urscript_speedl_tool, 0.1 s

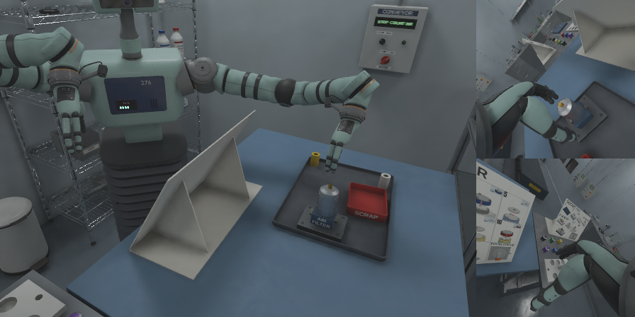R -349 320 628, 0 100 0, 27 0 -96, 81, tips 13 -10 103, 18 89 104, 3 89 105. L 266 418 712, 0 100 0, 47 0 88, 64, tips 13 -1 105, 20 -78 106, 5 -78 106. Base. Camera 1454, 1 50 86, 100 -2 0

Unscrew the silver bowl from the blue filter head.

speedl(in_tool([0.002, 0.003, 0.001, 0.00, 0.00, 0.00]), a=5) # right
rq_move(0) # right
set_thumb([0.000, 0.000, 0.000]) # right
set_index([0.000, 0.000, 0.000]) # right
set_middle([0.000, 0.000, 0.000]) # right
speedl(in_tool([-0.004, -0.001, 0.003, 0.00, 0.00, 0.00]), a=5) # left
rq_move(51) # left
set_thumb([0.000, 0.000, 0.000]) # left
set_index([0.000, 0.000, 0.000]) # left
set_middle([0.000, 0.000, 0.000]) # left
set_base([-0.001, 0.055, -0.25])
